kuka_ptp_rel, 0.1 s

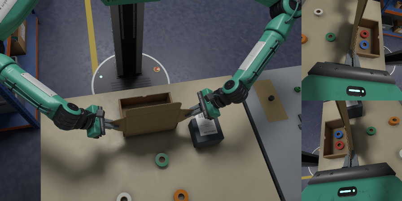R joints 53 49 -73 96 104 -52 -61, 568 -146 932, 0 71 -71, 100 0 0, 2. L joints 69 50 -95 96 117 -43 -67, 569 149 934, 0 -71 -71, -100 0 0, 2. Torso joints 748. Base. Camera 933 -131 1860, -43 14 -89, 19 98 6

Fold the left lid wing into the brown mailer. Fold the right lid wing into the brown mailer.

R: PTP_REL {A1 -0.08, A2 0.30, A3 -0.21, A4 0.64, A5 -0.70, A6 0.99, A7 1.65}
R: GRIP(0.0)
L: PTP_REL {A1 0.45, A2 0.30, A3 -0.88, A4 0.71, A5 -0.34, A6 1.46, A7 1.37}
L: GRIP(0.0)
